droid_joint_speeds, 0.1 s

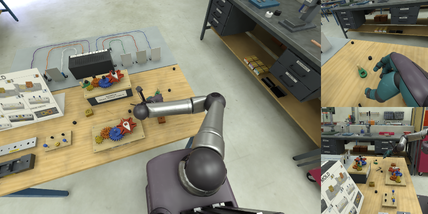R joints 32 109 77 115 18 -113 -10, 542 96 110, 68 15 -72, 22 -98 0, 30, tips 15 16 124, 15 78 125, 6 44 74, -10 40 66, -21 38 59. Torso joints 765. Base. Camera 11 142 837, 53 -9 -85, -17 -99 0

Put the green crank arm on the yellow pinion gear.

[0.02, 0.13, -0.07, -0.36, -0.04, 0.12, 0.17, 0.69, 0.000, 0.000, 0.000, 0.000, 0.000, 0.000, 0.000, 0.000, 0.000, 0.000, 0.000, 0.000, 0.000, 0.000, 0.000, 0.000, 0.000, 0.000, 0.00]
